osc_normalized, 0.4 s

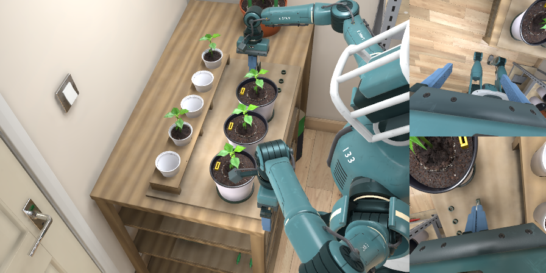R 484 -470 947, 0 21 -98, 100 0 0, 0. L 279 178 1125, 0 0 -100, -1 -100 0, 110. Base. Camera 174 730 2111, 26 -57 -78, -95 -29 -11

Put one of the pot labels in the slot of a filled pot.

[0.030, 0.038, 0.329, 0.000, 0.000, 0.000, 1.00, 0.000, 0.000, 0.000, 0.000, 0.000, 0.000, -1.00, 0.000, 0.000, 0.000]
